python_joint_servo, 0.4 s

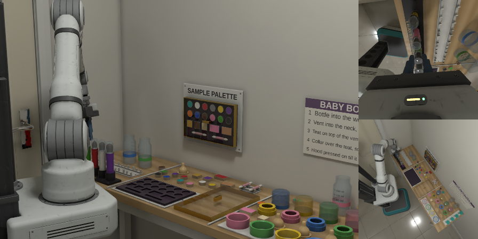R joints -67 30 103 -9 56 -34, 274 443 138, 6 -20 -98, 96 28 0, 21. Torso joints 527. Base. Camera -371 -1378 613, 48 85 -21, 87 -50 0
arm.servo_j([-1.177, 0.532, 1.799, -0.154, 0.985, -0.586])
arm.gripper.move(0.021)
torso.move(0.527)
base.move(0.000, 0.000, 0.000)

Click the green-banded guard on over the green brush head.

arm.servo_j([-1.176, 0.519, 1.802, -0.150, 0.992, -0.589])
arm.gripper.move(0.015)
